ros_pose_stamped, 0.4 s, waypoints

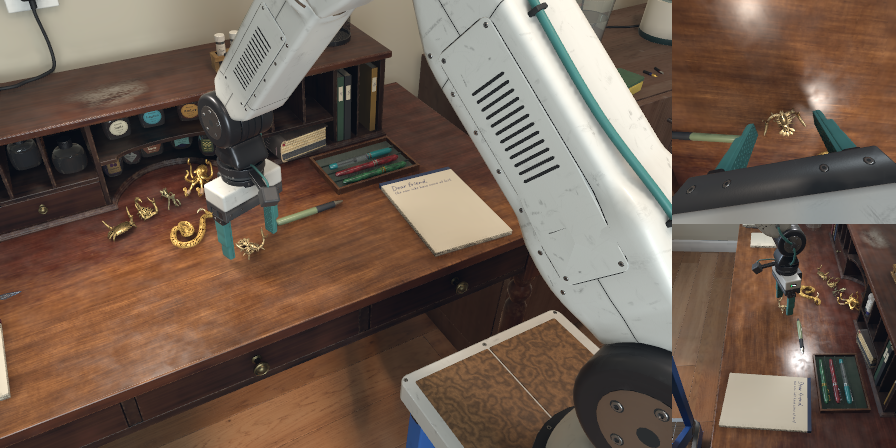R 391 -628 30, 0 0 -100, 95 32 0, 78. Camera 614 102 662, -36 -69 -63, -89 46 0
pose: {position: {x: 0.3907, y: -0.6279, z: 0.0297}, orientation: {x: -0.581, y: -0.814, z: -0.001, w: 0.001}}
gripper: {position: 0.0780}

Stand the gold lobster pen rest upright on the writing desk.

pose: {position: {x: 0.3908, y: -0.6280, z: 0.0265}, orientation: {x: -0.581, y: -0.814, z: -0.001, w: 0.000}}
gripper: {position: 0.0480}
